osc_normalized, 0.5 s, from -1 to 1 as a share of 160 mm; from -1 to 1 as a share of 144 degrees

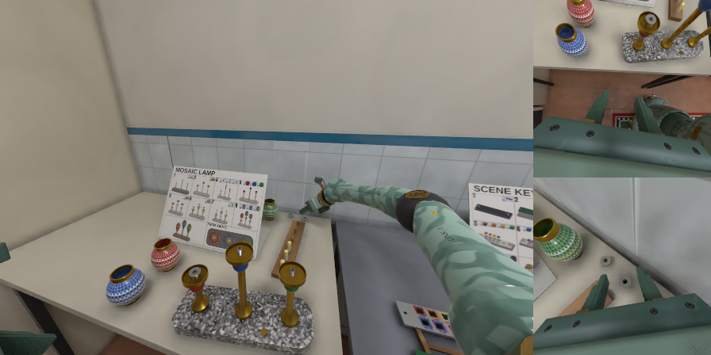R 675 -625 62, 70 -2 -72, -1 -100 1, 49. L 483 97 180, 23 -45 -86, -89 -46 0, 45. Base. Head -36 20. Camera 201 -55 481, 76 -55 -34, -59 -81 0

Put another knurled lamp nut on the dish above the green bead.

[0.009, 0.007, 0.001, 0.000, 0.000, 0.000, 0.11, 0.000, 0.000, 0.000, 0.000, 0.000, 0.000, 0.18, 0.000, 0.000, 0.000, 0.000, 0.000]
